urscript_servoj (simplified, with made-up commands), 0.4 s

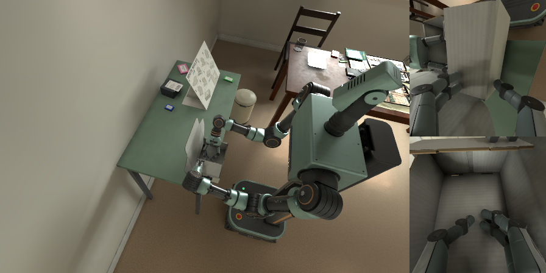R joints 9 -9 91 30 -97 6, 470 -39 825, 2 62 -78, 100 0 2, 9, tips 0 -14 146, 12 14 146, -12 10 146. L joints 17 -3 93 34 -107 -78, 504 84 887, 1 -58 -82, 0 82 -58, 58, tips 0 37 146, 12 -39 147, -12 -37 146. Torso joints 741. Base. Camera 409 497 1906, 10 -53 -84, -96 -26 5
right: servoj([0.1544, -0.1568, 1.5968, 0.5177, -1.6935, 0.0967])
right: rq_move(237)
right: set_thumb([0.000, -0.014, 0.146])
right: set_index([0.012, 0.014, 0.146])
right: set_middle([-0.012, 0.010, 0.146])
left: servoj([0.3045, -0.0559, 1.6315, 0.5885, -1.8588, -1.3534])
left: rq_move(137)
left: set_thumb([0.000, 0.037, 0.146])
left: set_index([0.012, -0.039, 0.147])
left: set_middle([-0.012, -0.037, 0.146])
set_torso([0.741])
set_base([0.000, 0.000, 0.0000])

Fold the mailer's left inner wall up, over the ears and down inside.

right: servoj([0.1520, -0.1545, 1.5792, 0.5158, -1.6954, 0.0973])
right: rq_move(238)
right: set_index([0.012, 0.013, 0.146])
right: set_middle([-0.012, 0.008, 0.146])
left: servoj([0.3072, -0.1567, 1.6079, 0.3425, -1.8730, -1.4075])
left: rq_move(140)
left: set_thumb([0.000, 0.037, 0.145])
left: set_index([0.012, -0.036, 0.147])
left: set_middle([-0.012, -0.036, 0.146])
